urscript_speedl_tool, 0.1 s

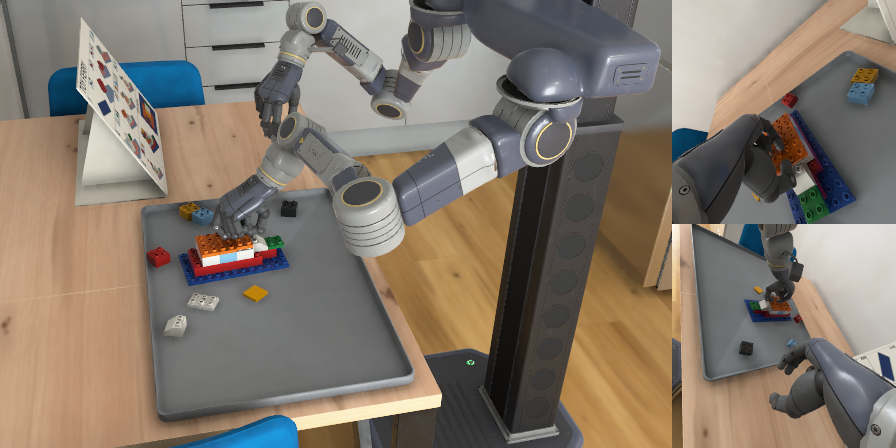R -96 765 1554, 0 100 0, -51 0 -86, 36, tips 15 21 124, 23 73 126, 6 72 126, -10 40 66, -21 39 60. L -159 851 1267, 0 100 0, 95 0 30, 8, tips 18 -31 106, 18 -62 108, 7 -45 63, -10 -43 56, -22 -42 51. Base. Camera 907, 1 54 84, 100 -2 0

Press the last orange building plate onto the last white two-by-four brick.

speedl(in_tool([0.000, 0.000, 0.000, 0.00, 0.00, 0.00]), a=5) # right
rq_move(158) # right
set_thumb([0.000, 0.000, 0.000]) # right
set_index([0.000, 0.000, 0.000]) # right
set_middle([0.000, 0.000, 0.000]) # right
set_ring([0.000, 0.000, 0.000]) # right
set_little([0.000, 0.000, 0.000]) # right
speedl(in_tool([0.000, -0.001, -0.014, 0.00, 0.00, 0.00]), a=5) # left
rq_move(255) # left
set_thumb([0.000, 0.040, 0.024]) # left
set_index([-0.010, -0.045, 0.024]) # left
set_middle([0.000, 0.000, 0.000]) # left
set_ring([0.000, 0.000, 0.000]) # left
set_little([0.000, 0.000, 0.000]) # left
set_base([0.000, 0.000, 0.00])
